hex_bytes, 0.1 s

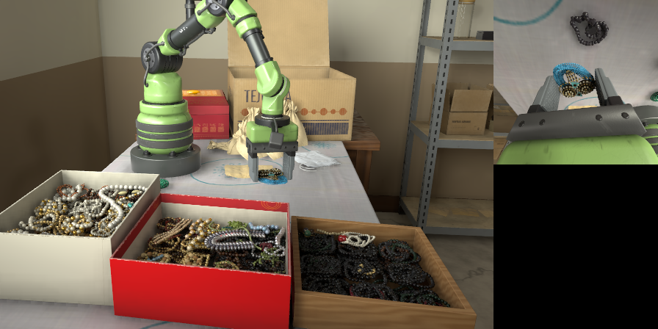R 53 311 905, 0 100 -1, -98 0 -21, 60. Camera 383, 0 31 95, 100 -1 0

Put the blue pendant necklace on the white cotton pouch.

7367528007FE803714778
